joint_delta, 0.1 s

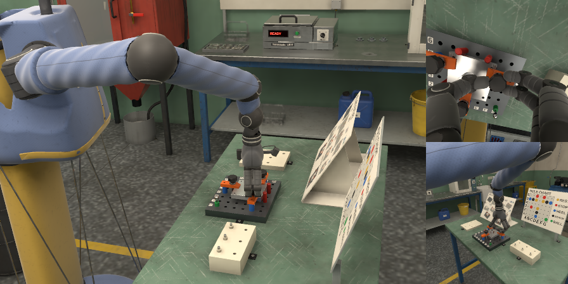R joints 107 33 -124 105 -63 7 -113, 750 -195 78, 1 0 -100, 4 -100 0, 22, tips 0 -24 158, 15 21 160, -15 21 160. Torso joints 750. Base. Camera 871 -1678 945, -15 90 -42, 99 14 -6

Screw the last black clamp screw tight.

R484508525498480488740485t500506498i500496499m500496498 B500500500
